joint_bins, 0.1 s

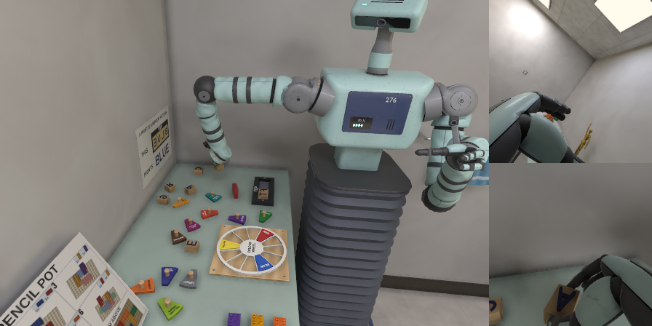R joints -1 95 -106 106 80 -42 -95, -230 -551 93, -40 -50 -77, -79 62 1, 23, tips 12 14 104, 13 63 105, 5 37 55. L joints 22 0 -13 129 35 -55 88, 456 8 480, 31 -95 4, -92 -31 -24, 81, tips 13 10 103, 18 -89 104, 3 -89 105. Torso joints 332. Base. Camera 1023 -324 710, -90 -8 -43, -10 99 3

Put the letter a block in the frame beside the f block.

131 129 130 133 147 125 126 26 128 128 128 128 128 128 128 128 128 128 128 128 128 128 128 128 255 128 128 128 128 128 128 128 128 128 128 128 128 128
